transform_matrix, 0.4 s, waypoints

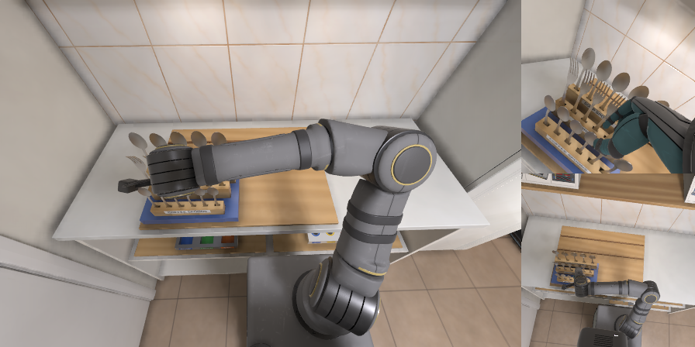R 294 331 191, -1 25 -97, 100 3 0, 12, tips 12 22 104, 13 57 106, 5 37 62. Base. Head -2 53. Camera 14 157 596, 60 -2 -80, -3 -100 0
matrix: -0.024 1.000 -0.009 0.294 0.968 0.026 0.248 0.331 0.248 -0.003 -0.969 0.191; gripper: 0.012; thumb: 0.012 0.022 0.104; index: 0.013 0.057 0.106; middle: 0.005 0.037 0.062
base: 0.000 0.000 0.000
head: -0.034 0.927

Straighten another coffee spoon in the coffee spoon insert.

matrix: 0.165 0.986 0.020 0.299 0.949 -0.164 0.268 0.268 0.268 -0.025 -0.963 0.253; gripper: 0.011; thumb: 0.013 0.022 0.104
